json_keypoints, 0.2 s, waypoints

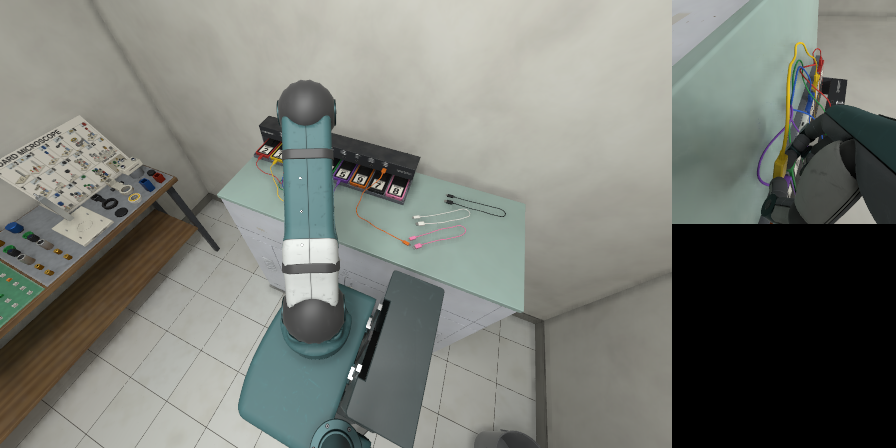R 250 -442 44, -24 -72 -65, 95 -32 0, 4, tips 17 32 107, 19 58 108, 7 44 64. Base. Head -66 55. Camera -31 107 784, 23 -52 -82, -91 -41 0
{"arm": {"points": [279.7, -355.9, 122.2, 239.2, -437.9, 43.6, 261.7, -445.6, 43.6], "thumb": [17.5, 32.2, 107.2], "index": [19.1, 58.5, 107.5], "middle": [6.5, 43.6, 64.3]}, "base": [0.0, 0.0, 0.000], "head": [-1.151, 0.959]}

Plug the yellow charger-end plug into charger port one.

{"arm": {"points": [279.9, -356.1, 123.7, 240.9, -438.7, 45.2, 259.8, -445.2, 45.2], "thumb": [18.6, 41.1, 101.3], "index": [20.3, 50.3, 103.4], "middle": [6.5, 44.6, 62.8]}, "base": [-0.1, 0.0, 0.000]}
